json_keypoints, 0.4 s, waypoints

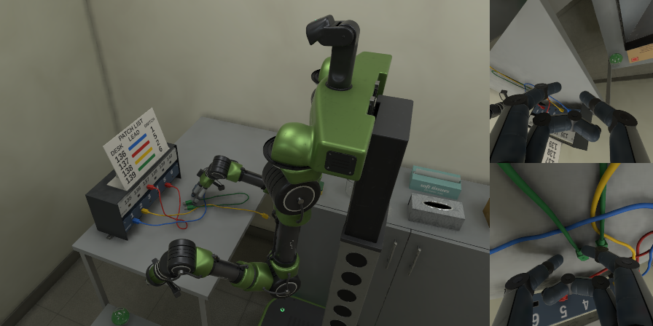R 579 -90 922, 49 34 -81, -36 92 17, 4, tips 0 -21 145, 12 23 146, -12 -22 97. L 431 344 1019, 35 -50 -79, 57 78 -24, 5, tips 0 21 146, 12 -23 146, -12 22 97. Base. Camera -89 918 1998, 31 -74 -60, -92 -39 0
{"right": {"points": [521.0, -131.3, 1018.7, 583.7, -101.6, 920.0, 574.9, -79.2, 924.2], "thumb": [0.0, -20.8, 145.3], "index": [11.5, 23.2, 146.2], "middle": [-11.5, -21.7, 97.3]}, "left": {"points": [388.5, 404.0, 1113.9, 437.9, 353.4, 1016.2, 423.7, 334.0, 1022.2], "thumb": [0.0, 21.1, 145.7], "index": [11.5, -23.2, 146.3], "middle": [-11.5, 21.5, 97.2]}, "base": [0.0, 0.0, 0.000]}

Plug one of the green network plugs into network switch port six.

{"right": {"points": [532.1, -143.0, 1016.8, 594.5, -112.9, 918.0, 585.9, -91.1, 922.1], "thumb": [0.0, -21.0, 144.9], "index": [11.5, 23.1, 146.3], "middle": [-11.5, -21.3, 97.1]}, "left": {"points": [388.5, 403.9, 1113.9, 437.9, 353.1, 1016.3, 423.8, 333.9, 1022.2], "thumb": [0.0, 20.9, 145.6], "index": [11.5, -23.6, 146.3], "middle": [-11.5, 21.5, 97.8]}, "base": [0.2, 0.0, 0.000]}
